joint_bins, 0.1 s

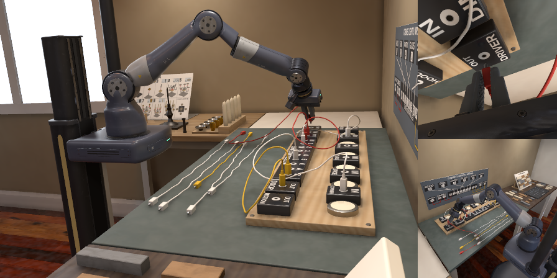R joints -17 65 50 40 53 -82, 669 309 909, 12 57 -81, -98 20 0, 12. Torso joints 525. Base. Camera 815 -1194 1187, -34 91 -22, 94 33 -7

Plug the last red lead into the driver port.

128 129 128 128 128 128 0 128 128 128 128
